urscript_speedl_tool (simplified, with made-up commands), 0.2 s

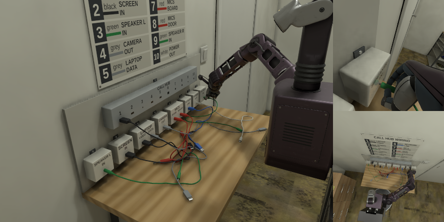R 197 504 1312, -41 89 21, 52 4 86, 0, tips 13 30 90, 16 47 91, 5 37 53, -8 36 47, -19 35 43. Base. Camera 1422, -2 40 92, 100 5 0

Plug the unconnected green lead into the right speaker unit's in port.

speedl(in_tool([0.007, -0.002, 0.005, -0.01, 0.00, 0.01]), a=5)
rq_move(255)
set_thumb([-0.008, -0.003, -0.001])
set_index([0.000, 0.000, 0.000])
set_middle([0.000, 0.000, 0.000])
set_ring([0.000, 0.000, 0.000])
set_little([0.000, 0.000, 0.000])
set_base([0.000, 0.000, 0.00])
